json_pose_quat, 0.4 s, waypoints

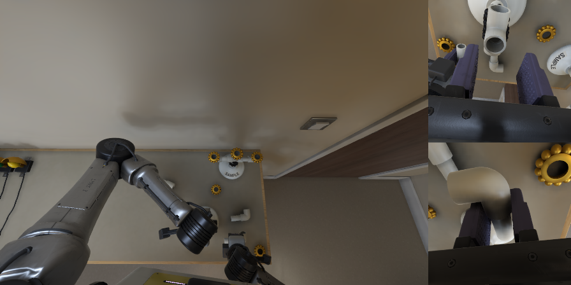R 108 -85 68, 22 2 -97, -97 -12 -22, 26. L 164 40 204, 0 0 -100, 99 12 0, 46. Base. Head 7 69. Camera 215 7 822, 36 5 -93, 13 -99 0
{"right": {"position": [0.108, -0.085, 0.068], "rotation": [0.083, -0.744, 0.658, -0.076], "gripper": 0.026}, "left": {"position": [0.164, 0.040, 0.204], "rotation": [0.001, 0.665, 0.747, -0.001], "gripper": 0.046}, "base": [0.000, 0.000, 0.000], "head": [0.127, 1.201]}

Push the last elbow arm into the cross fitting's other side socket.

{"right": {"position": [0.098, -0.034, 0.119], "rotation": [0.285, -0.691, 0.614, -0.253], "gripper": 0.000}, "left": {"position": [0.218, -0.021, 0.175], "rotation": [-0.026, 0.644, 0.764, 0.023]}}
